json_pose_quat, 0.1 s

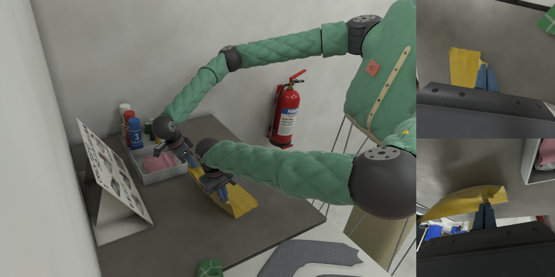R 779 -88 118, -51 0 -86, 23 -96 -14, 2. L 703 113 120, -28 1 -96, 91 33 -26, 2. Base. Camera 915 818 838, -17 -82 -55, -98 18 3
{"right": {"position": [0.779, -0.088, 0.118], "rotation": [0.036, -0.956, -0.128, 0.262], "gripper": 0.002}, "left": {"position": [0.703, 0.113, 0.120], "rotation": [0.119, -0.573, -0.807, 0.077], "gripper": 0.002}, "base": [0.000, 0.000, 0.000]}

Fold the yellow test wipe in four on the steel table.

{"right": {"position": [0.801, -0.080, 0.104], "rotation": [0.035, -0.958, -0.128, 0.253], "gripper": 0.000}, "left": {"position": [0.726, 0.121, 0.105], "rotation": [0.114, -0.572, -0.809, 0.070], "gripper": 0.001}}
